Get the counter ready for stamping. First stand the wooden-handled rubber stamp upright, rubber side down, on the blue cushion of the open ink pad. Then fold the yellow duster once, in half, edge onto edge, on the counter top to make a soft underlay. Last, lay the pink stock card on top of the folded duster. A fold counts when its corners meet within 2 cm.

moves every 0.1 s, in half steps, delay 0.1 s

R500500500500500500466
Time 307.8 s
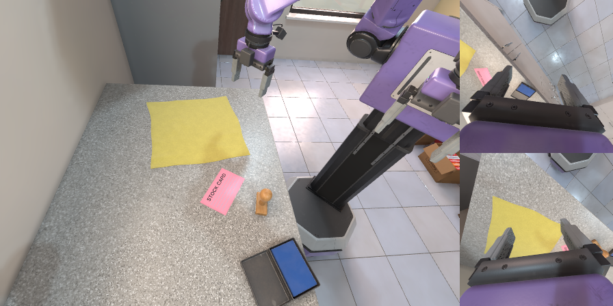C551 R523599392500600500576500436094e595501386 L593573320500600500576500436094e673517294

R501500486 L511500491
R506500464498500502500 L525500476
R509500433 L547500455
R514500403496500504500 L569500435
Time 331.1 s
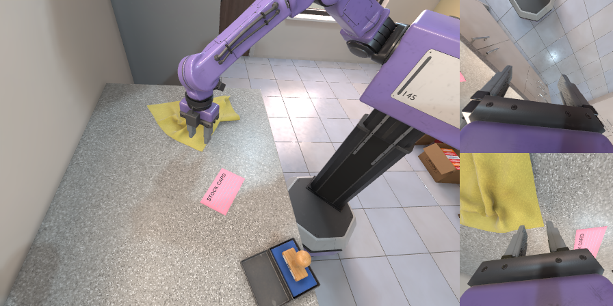C551 R489626360500600500592500460041e552528395 L624573291500600500576500436094e707520282

R504544496
R502538498
R500528498
R500518500
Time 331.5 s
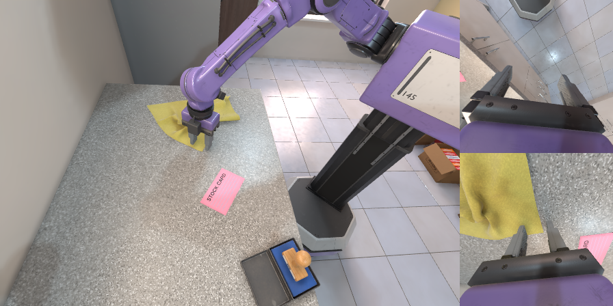C551 R489634359500600500592500460041e551533393 L624573291500600500576500436094e707520282

hold
hold
hold
hold
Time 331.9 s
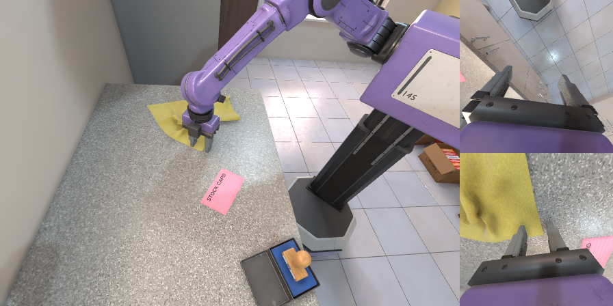C551 R489635359500600500592500460041e550533393 L624573291500600500576500436094e707520282

R498502502500500500494
R494502503
R491502505500500500493
R491502505
R491502505500500498493
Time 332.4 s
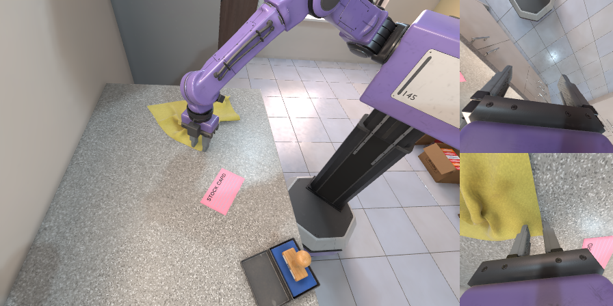C551 R488635360499600500592500460028e550534393 L624573291500600500576500436094e707520282

R491502505
R491502505500500500493
R489502505
R489502505500500500495
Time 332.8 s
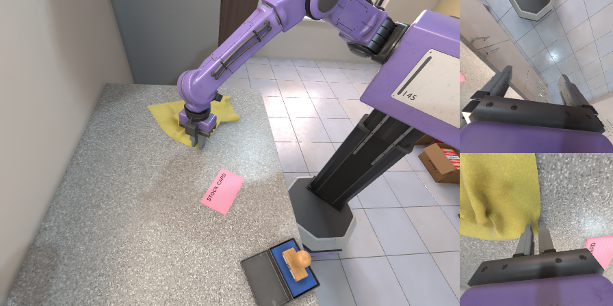C551 R487635360500600500592500460014e549535393 L624573291500600500576500436094e707520282

R489502505
R494502503500500500497
hold
R500502500500500500505
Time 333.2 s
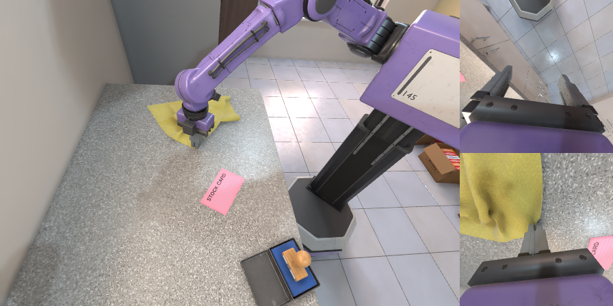C551 R485635361500600499592500460003e549536394 L624573291500600500576500436094e707520282

R500502500500500500497
R500502500500500500497
hold
hold
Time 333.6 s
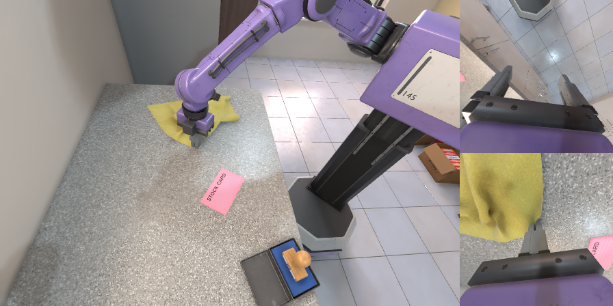C551 R486635361500600499592500460003e549536394 L624573291500600500576500436094e707520282

R498500500
R498492500
R500484500
R500472500
R502468500
R500474500
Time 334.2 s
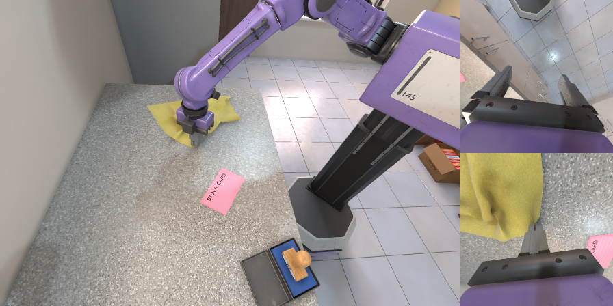C551 R485632361500600499592500460003e550533394 L623573291500600500576500436094e707520282

hold
hold
hold
hold
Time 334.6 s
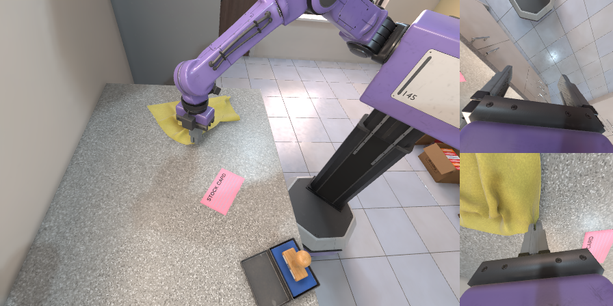C551 R485630361500600499592500460003e550533395 L624573291500600500576500436094e707520282

hold
R493478509
R484456518500504500500
R471426531498514504500
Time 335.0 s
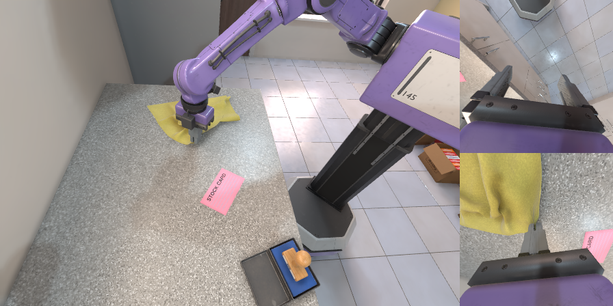C551 R485628361500600500592500460003e550532395 L624573291500600500576500436094e707520282

R463412542495528510500
R458404554490544517500
R455406562488554521500
R446420569486560523500e525452527
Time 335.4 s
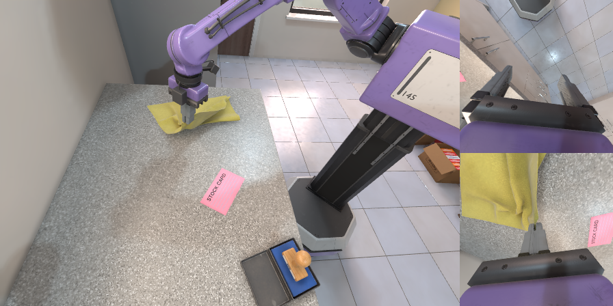C551 R477612370491599495580505441002e553523402 L624573291500600500576500436094e707520282

R434442575488560523500e514474522
R421474578488560523500e498498516
R413502579488560523500
R412530573488560523500
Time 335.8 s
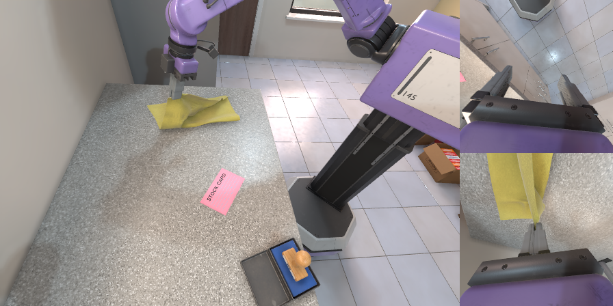C551 R465605383476597493553507416002e554521406 L624573291500600500576500436094e707520282

R417548566488556523500
R432552551490544519500
R450546535493528513500
R472530519497514508500
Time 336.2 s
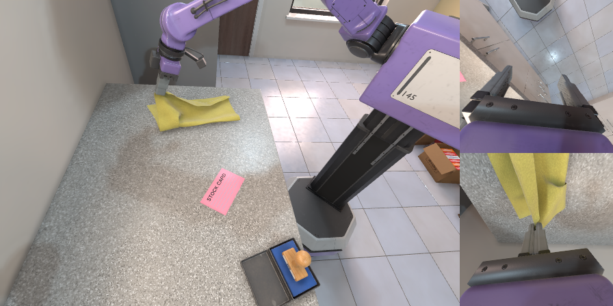C551 R452613393464593496527506404002e549529406 L624573291500600500576500436094e707520282

hold
R498504502
hold
hold
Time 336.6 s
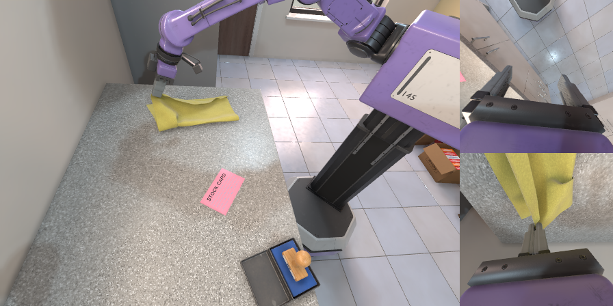C551 R450614394462593496525506403002e548530406 L624573291500600500576500436094e707520282

R500500500
hold
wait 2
R491514507500500498500
R480530516500500496500
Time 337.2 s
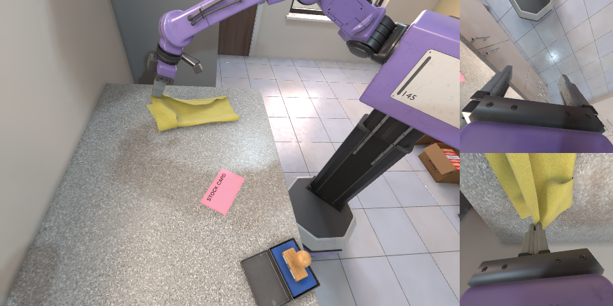C551 R450615394463593496525506403002e547531406 L624573291500600500576500436094e707520282

R469548527501500494500
R462558532501500494500
R464564532501500494500
R471564529501500494500
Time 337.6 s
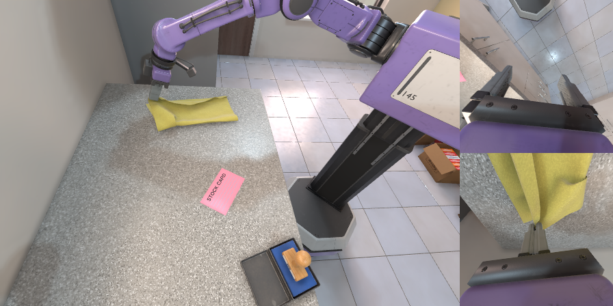C551 R444624399467594497525506403002e542544408 L623573291500600500576500436094e707520282

R482554522
R490542517500500496540
R494524515500500498540
R494510517500500500533
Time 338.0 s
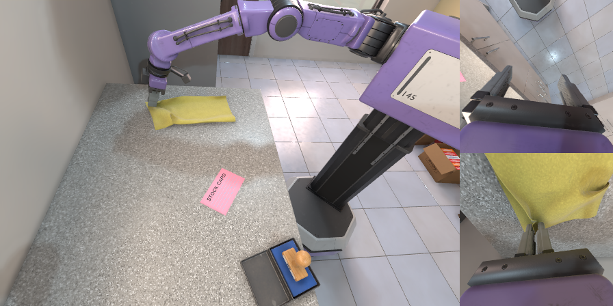C551 R442632402469595497525505403026e539554410 L624573291500600500576500436094e707520282

R497502514
R499496508
R502474502500500500500
R504448500
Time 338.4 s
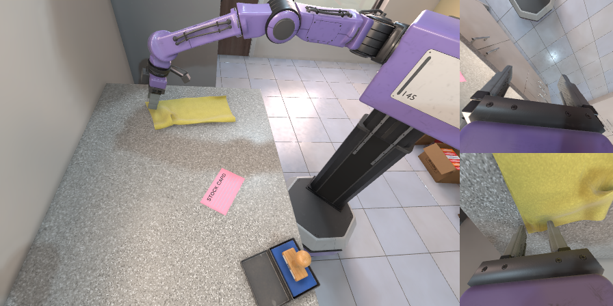C551 R441632404469595497525505403044e539556412 L624573291500600500576500436094e707520282

R512418499
R522402502
R528406503
R526424505
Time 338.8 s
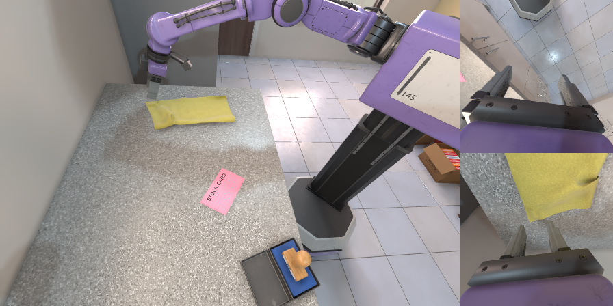C551 R444617404469595497525505403044e542542412 L624573291500600500576500436094e707520282

R518456502
hold
hold
hold
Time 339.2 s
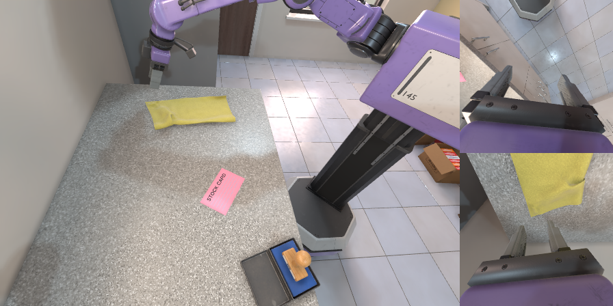C551 R446611405469595497525505403044e544536413 L624573291500600500576500436094e707520282

hold
R494506503508480503500
R485516506515458506500
R477524510523440508500
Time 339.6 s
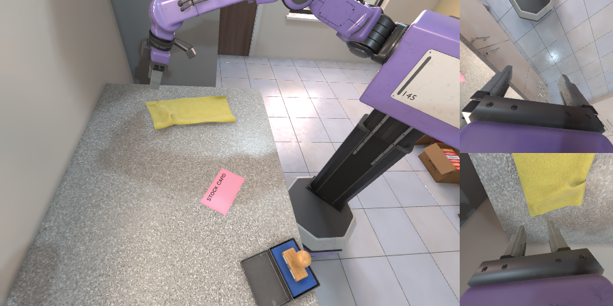C551 R445612405468595497534509407044e543538413 L624573291500600500576500436094e707520282

R475526511525436511500
R475528511525434511500
R475524509525434511500
R477524510525436511500
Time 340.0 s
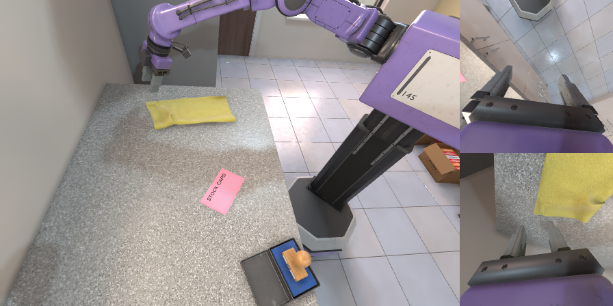C551 R441617407463593498566525429044e541542415 L624573291500600500576500436094e707520282

R479520508523442510500
R485516506515462508500
hold
hold
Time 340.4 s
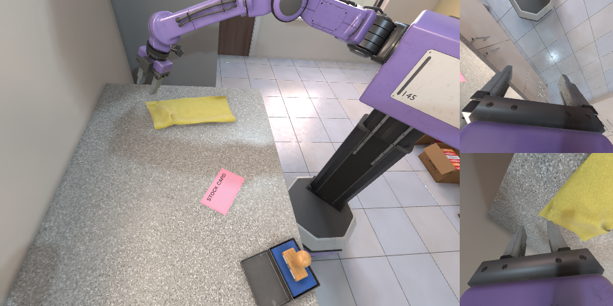C551 R438620408460591497580534451044e540545417 L624573291500600500576500436094e707520282

R500500498500498500500
hold
R500500500
hold
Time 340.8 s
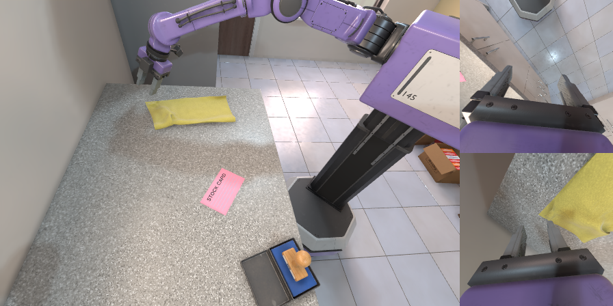C551 R438620408460591497581534453044e540546417 L624573291500600500576500436094e707520282

R504500502500502500500
R523498506498510496500
R549500511497520492500
R584500521494532483500
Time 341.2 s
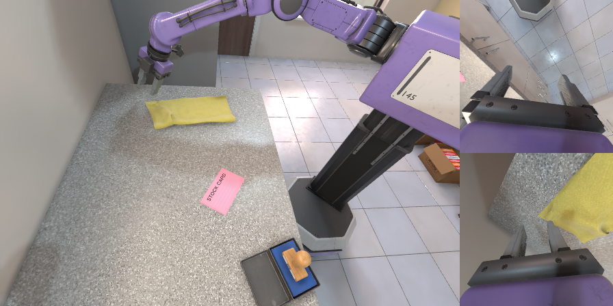C551 R440620408461592498580533450044e541545417 L623573291500600500576500436094e707520282

R609500530492540479500e538406498
R627500536491548475500
R635500538491550475500
R637500537491552473500
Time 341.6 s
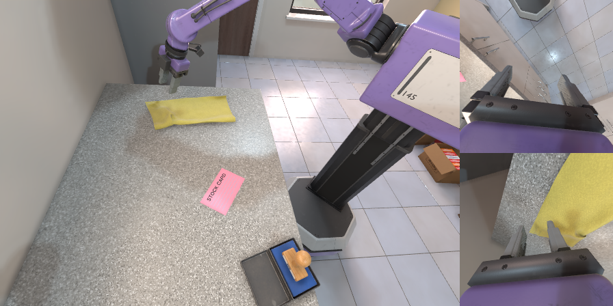C551 R461620414473596502567520428044e548526417 L624573291500600500576500436094e707520282

R637502537491552473500
R637502535491552471500
R637502535491550471500
R633502532493546473500
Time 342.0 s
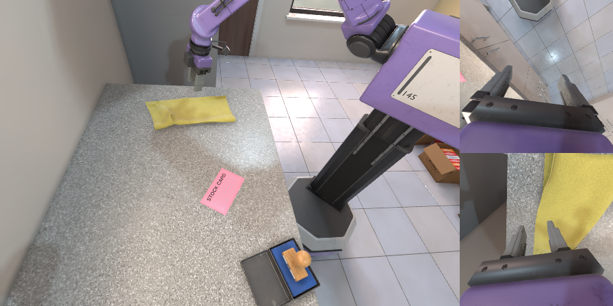C551 R484621421489599502544507410044e557515418 L624573291500600500576500436094e707520282

R626506529492540477500
R598514522496528483500
R569518517
R537516510
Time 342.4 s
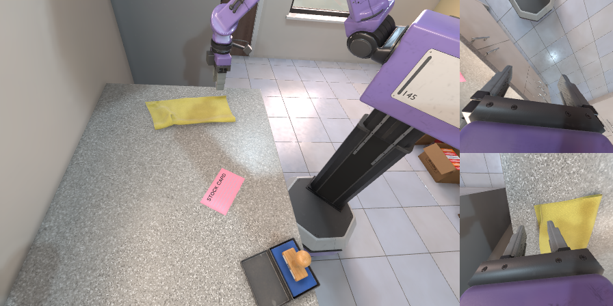C551 R502622425499600500526500404044e562509419 L624573291500600500576500436094e707520282

R516510504500502498500
hold
hold
hold
